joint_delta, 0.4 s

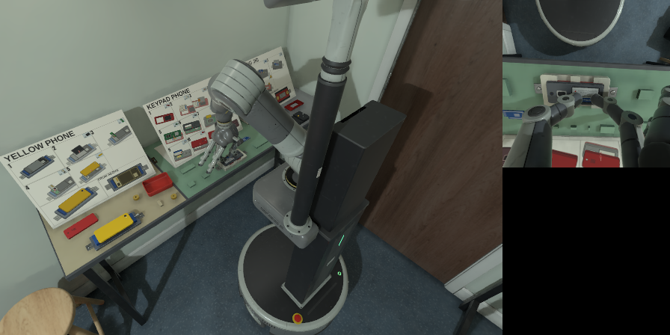R joints -81 36 -79 134 -115 -58 71, 420 82 43, 0 0 -100, -4 100 0, 14, tips 0 -19 175, 30 125 157, 0 18 177, -30 124 157. Torso joints 662. Base. Camera -309 568 859, 53 -46 -72, -65 -76 0

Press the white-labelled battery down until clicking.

R491495490502496496505514t500491501i500500500m500507501r500500500 B500500500
